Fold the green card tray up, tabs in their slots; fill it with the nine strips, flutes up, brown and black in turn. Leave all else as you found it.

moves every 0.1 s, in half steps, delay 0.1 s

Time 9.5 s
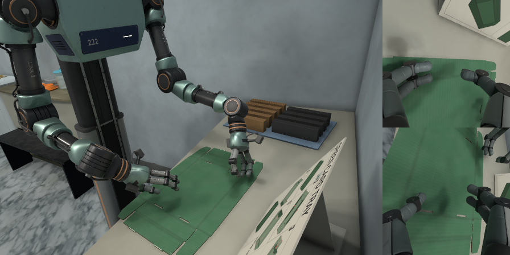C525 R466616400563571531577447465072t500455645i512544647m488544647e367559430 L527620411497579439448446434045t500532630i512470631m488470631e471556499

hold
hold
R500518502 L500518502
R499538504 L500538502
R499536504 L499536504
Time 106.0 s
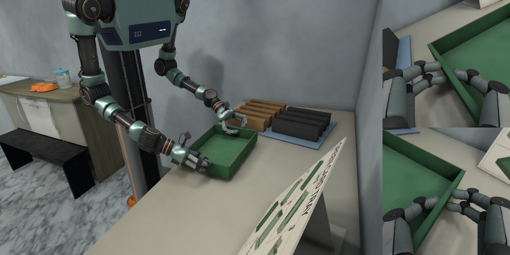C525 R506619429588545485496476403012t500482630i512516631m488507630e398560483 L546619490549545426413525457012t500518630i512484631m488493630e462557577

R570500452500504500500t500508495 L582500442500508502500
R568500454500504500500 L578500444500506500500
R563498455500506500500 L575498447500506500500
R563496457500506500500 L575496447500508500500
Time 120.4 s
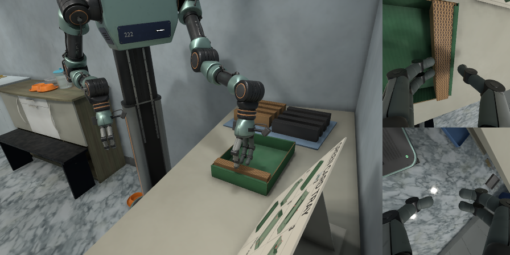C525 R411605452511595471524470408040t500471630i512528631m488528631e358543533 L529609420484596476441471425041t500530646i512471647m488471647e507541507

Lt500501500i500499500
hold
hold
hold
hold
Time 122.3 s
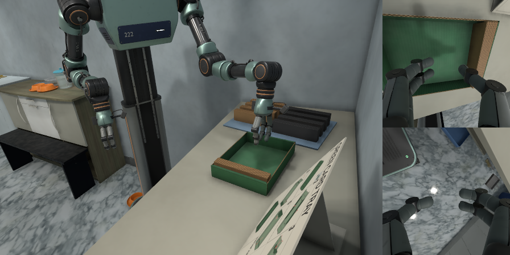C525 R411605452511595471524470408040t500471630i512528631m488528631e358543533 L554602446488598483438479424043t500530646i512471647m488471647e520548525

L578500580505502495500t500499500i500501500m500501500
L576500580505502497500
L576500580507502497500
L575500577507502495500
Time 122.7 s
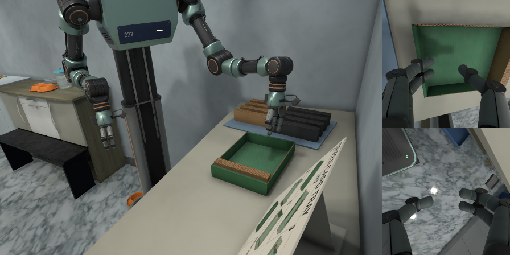C525 R411605452511595471524469408040t500471630i512528631m488528631e358543533 L570603462491599487437484424042t500530646i512471647m488471647e530548535

L577500578507500495500
L573500577507500495500
L575500577505502495500
L575500577505502495500
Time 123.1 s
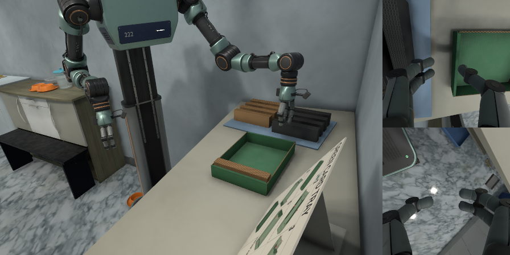C525 R411605452511595471524469408040t500471630i512528631m488528631e358543533 L587603479494599492436490424041t500530646i512471647m488471647e540545545

L575500577507502495500
L573500577507502495500
L573498575505500495500
L577498578505500495500
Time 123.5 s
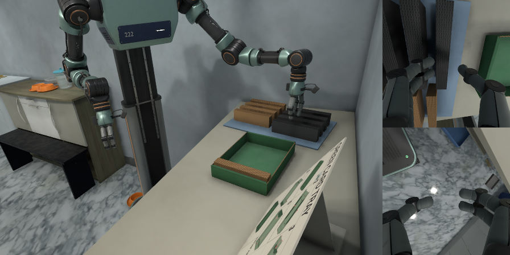C525 R411605452511595471524469408040t500471630i512528631m488528631e358543533 L603604495497600496435495424041t500530646i512471647m488471647e548539552

L575502577507502495500
L566514570507502495500
L554526559505500495500
L530520534503500496500
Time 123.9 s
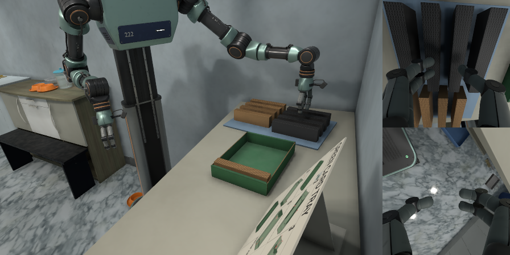C525 R411605452511595471524469408040t500471630i512528631m488528631e358543533 L618606510500600500434500425041t500530646i512471647m488471647e553534553

hold
hold
hold
hold
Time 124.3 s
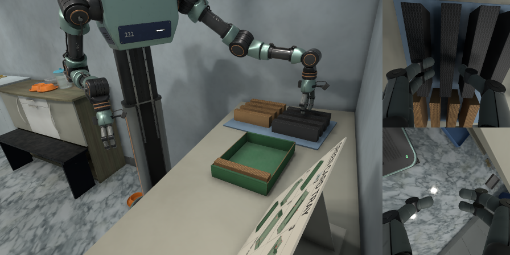C525 R411605452511595471524469408040t500471630i512528631m488528631e358543533 L621608513501600501434501425041t500530646i512471647m488471647e554533553

hold
hold
L496496497
hold
hold
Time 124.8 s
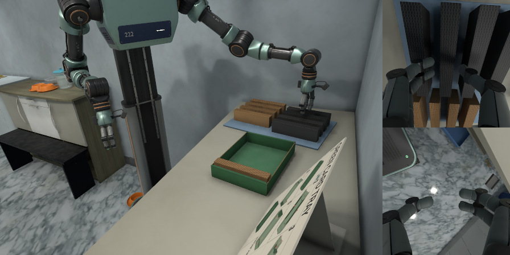C525 R411605452511595471524469408040t500471630i512528631m488528631e358543533 L620608513501600501434501425041t500530646i512471647m488471647e554533553

hold
L498510502
L498524502
L496528501
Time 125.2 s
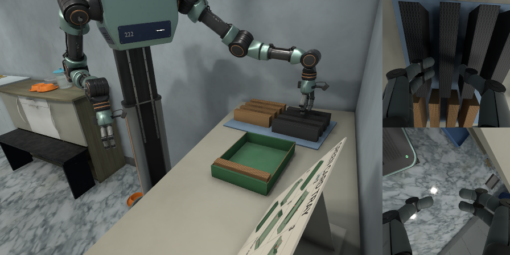C525 R411605452511595471524469408040t500471630i512528631m488528631e358543533 L620610513501600501434501425041t500530646i512471647m488471647e553533552

L498522500t500495500i500504500m500505500
L498512500t500494500i500505500m500506500
L498506500t500494500i500505500m500506500
Lt500495500i500505500m500505500
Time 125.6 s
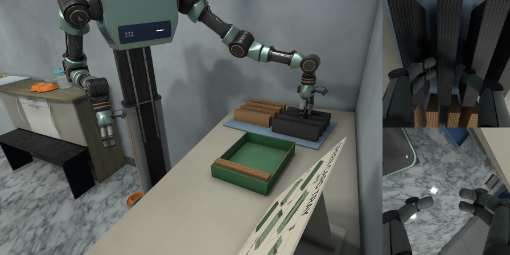C525 R411605452511595471524469408040t500471630i512528631m488528631e358543533 L620614512501600501434501425031t500524646i512476647m488476647e553533549

L498498502t500498500i500501500m500502500
Lt500495498i500503499m500504498
L498490502t500492497i500505498m500507497
L498452502t500491497i500506498m500507498
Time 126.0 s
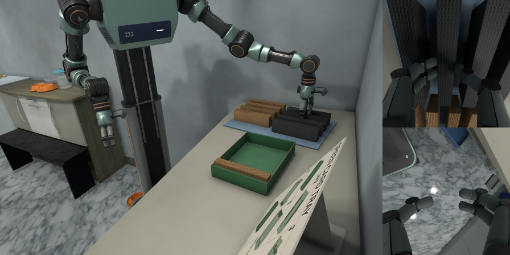C525 R411605452511595471524469408040t500471630i512528631m488528631e358543533 L620614512501600501434501425027t500522645i512478646m488478646e553533550

L496414499m500507498
L485396491
L472408478498500502500
L449444456497498506500
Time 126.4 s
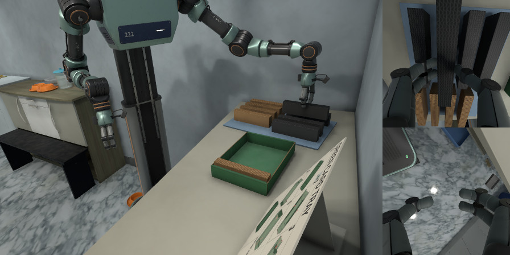C525 R411604452511595471524469408040t500471630i512528631m488528631e358543533 L618596510501600501434501425026t500521645i512478646m488479646e554533558

L431478434495498507500
L421498424495498507500
L422500426495498507500
L422500426495498507500
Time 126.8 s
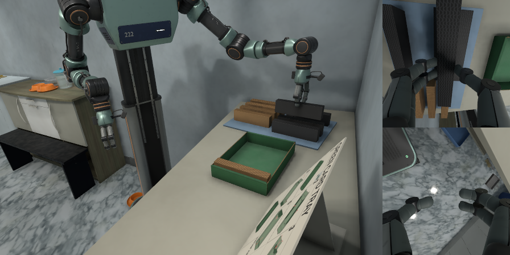C525 R411605452511595471524470408040t500471630i512528631m488528631e358543533 L605594498497600498435496424026t500521645i512478646m488479646e551537556

L419500424494498509500
L418502425495498507500
L422502426495498507500
L422502426495498507500
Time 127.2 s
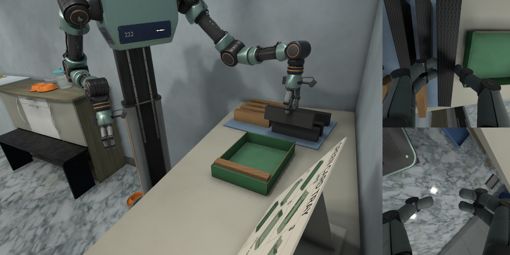C525 R411605452511595471524469408040t500471630i512528631m488528631e358543533 L587594480491599493437489423026t500521645i512478646m488479646e541543545

L420502426495496507500
L420502426493496507500
L422500426493498507500
L422500426495498507500
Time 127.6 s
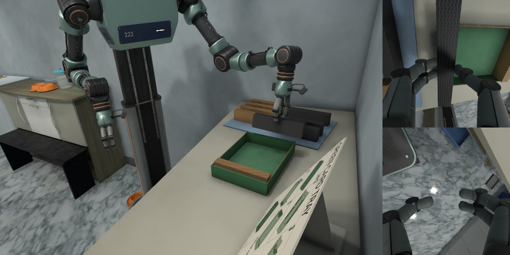C525 R411605452511595471524469408040t500471630i512528631m488528631e358543533 L570595464486598489439483422026t500521645i512478646m488479646e532547534

L422502428495498507500
L422502426495498507500
L422502426495498507500
L422502426495498507500
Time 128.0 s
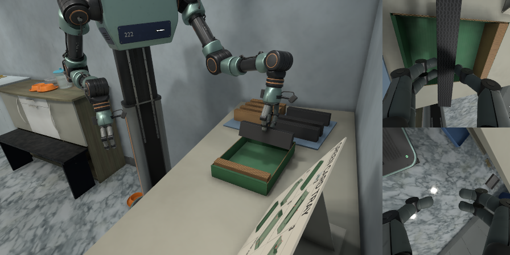C525 R411605452511595471524469408040t500471630i512528631m488528631e358543533 L554596448481597485442477422026t500521645i512478646m488479646e522547523

L422502428493498505500
L422502428493498505500
L427500433495498507500
L455498459
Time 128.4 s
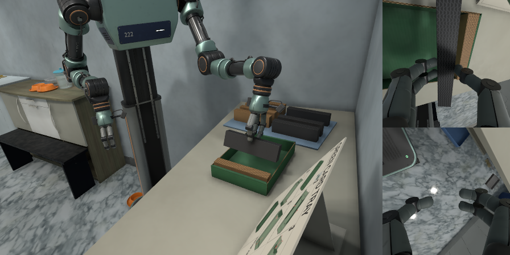C525 R411605452511595471524469408040t500471630i512528631m488528631e358543533 L538597433477596481444471422026t500521645i512478646m488479646e513544513

L482498486
L500498500498500500500
hold
L501500504
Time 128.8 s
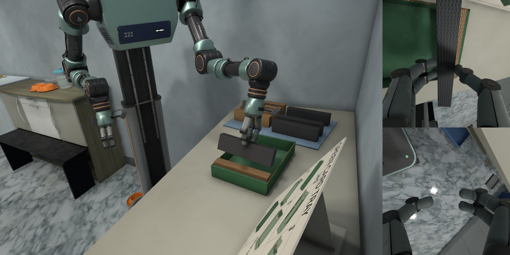C525 R411605452511595471524469408040t500471630i512528631m488528631e358543533 L536597431477595481444471423026t500521645i512478646m488479646e512543512

L502514502498500500500
L504528501
L504532501498502500500
L504528499
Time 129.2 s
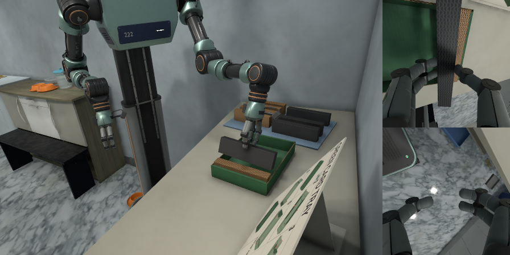C525 R411605452511595471524470408040t500471630i512528631m488528631e358543533 L537602430477595480444470423026t500521645i512478646m488479646e513543512

L502530500496500497500
L498536502495500495500
L491542502495500493500
L491542502494500491500
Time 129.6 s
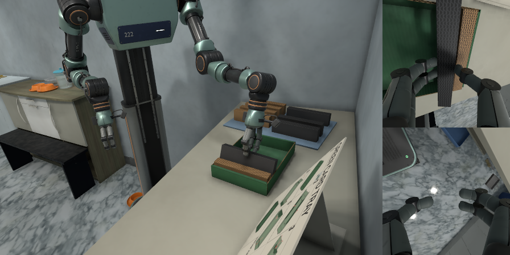C525 R411605452511595471524469408040t500471630i512528631m488528631e358543533 L537610430480595477442470424026t500521645i512478646m488479646e512544513

L494534501
L496524501t500494498i500504499m500505499
L499508496t500498500i500501500m500502500
L496500497t500501500i500499500m500499500
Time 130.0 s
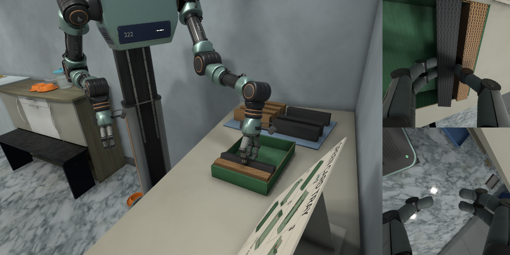C525 R411605452511595471524469408040t500471630i512528631m488528631e358543533 L536615430482595476442470425027t500522645i512478646m488478647e511545514

L496492497t500502500i500498500m500498500
L494486497t500503500i500497500m500497500
L490482490t500504500i500496500m500496500
L485478483t500506500i500495500m500495500
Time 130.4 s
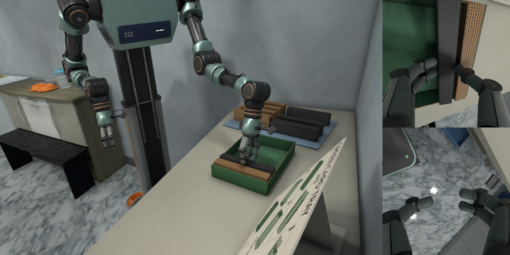C525 R411605452511595471524469408040t500471630i512528631m488528631e358543533 L535613428482595475442470425033t500525646i512475646m488475647e510544513

L488470488t500505500
L496466499m500497500
L501474504t500502500
hold
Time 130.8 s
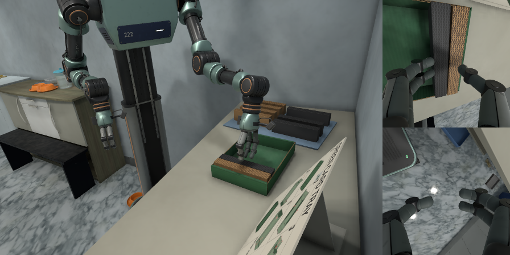C525 R411605452511595471524470408040t500471630i512528631m488528631e358543533 L533608426482595475442470425042t500530646i512471646m488471647e508544512

hold
hold
hold
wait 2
L501498504
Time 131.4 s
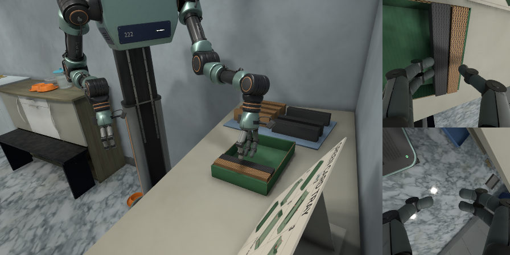C525 R411605452511595471524469408040t500471630i512528631m488528631e358543533 L533608427482595476442470425043t500531646i512471646m488471647e509544512

hold
hold
hold
L507476528502500498500
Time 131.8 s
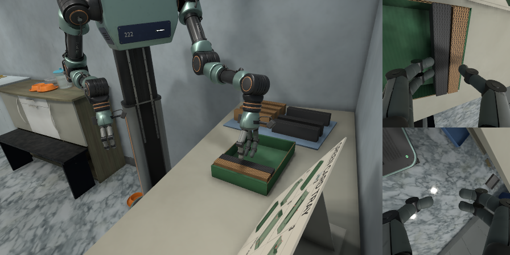C525 R411605452511595471524469408040t500471630i512528631m488528631e358543533 L534608427482595476442470425043t500531646i512471646m488471647e509544512

L516456556504500499500
L524464586507502497500
L528486601511504498500
L532500612511504498500
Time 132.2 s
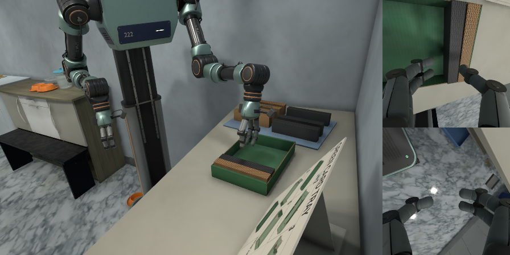C525 R411605452511595471524469408040t500471630i512528631m488528631e358543533 L538602443484597480440475424043t500531646i512471646m488471647e508551523

L530502608511502498500
L530502610511502498500
L530502608511502498500t500499500m500501500
L530502610511502498500
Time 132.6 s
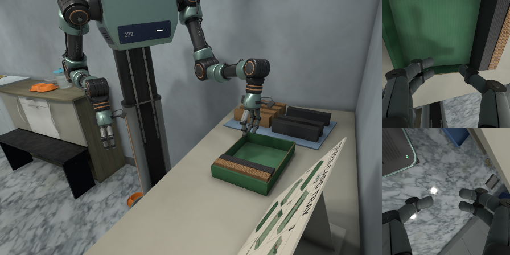C525 R411605452511595471524470408040t500471630i512528631m488528631e358543533 L545602465485598487439481423043t500531646i512471646m488471647e512556539

L530500610511502498500
L530500610511504498500
L532502612513504498500i500501500
L530502608511502498500
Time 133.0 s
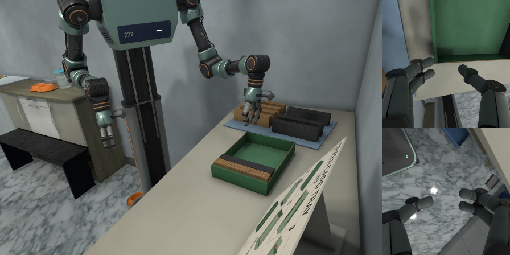C525 R411605452511595471524469408040t500471630i512528631m488528631e358543533 L551603488487599495437488424042t500530646i512471646m488471647e520556559

L530502608511502498500
L529500607511502498500
L530500610511502498500
L530500610511502498500
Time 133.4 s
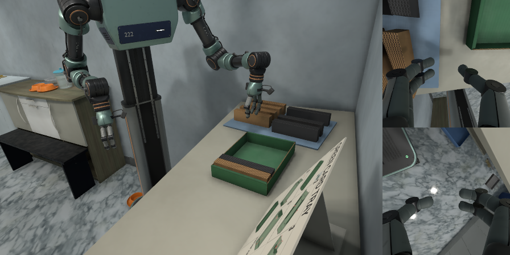C525 R411605452511595471524469408040t500471630i512528631m488528631e358543533 L558603510489599503436495424041t500530646i512472646m488472647e530548580

L530504608511504498500
L527516595509502498500
L521528581509502498500
L511522547
